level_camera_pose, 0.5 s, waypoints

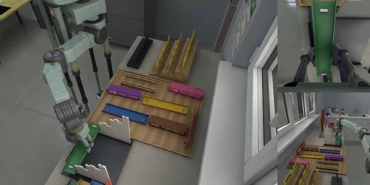R -240 818 401, 1 100 -1, 94 -1 -34, 53. Base. Camera 897, 0 76 64, 100 0 0
R440704350501600499594499466053 B500500500

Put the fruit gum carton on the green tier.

R440705350501600499594499466064
